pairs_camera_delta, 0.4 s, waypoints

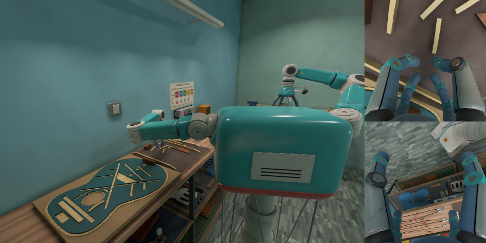R 595 -74 977, 1 96 28, -99 -3 14, 126, tips 0 -73 123, 72 0 123, 0 72 123, -72 0 123. L -155 162 1155, 2 96 27, 67 -21 71, 27, tips 0 20 123, 20 0 123, 0 -20 123, -20 0 123. Base. Camera 556, -2 -96 -28

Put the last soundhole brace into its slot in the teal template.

R: position x=+0 y=+0 z=+0 | L: position x=+19 y=+5 z=+39 rotation rx=+0.3 ry=+4.7 rz=+1.3 grip=-1 thumb thumb_x=+0 thumb_y=+0 thumb_z=+0 index index_x=+0 index_y=+0 index_z=-1 middle middle_x=+0 middle_y=+0 middle_z=-1 ring ring_x=+0 ring_y=+0 ring_z=+0 | base forward=+0 left=+0 turn_left=+0.0
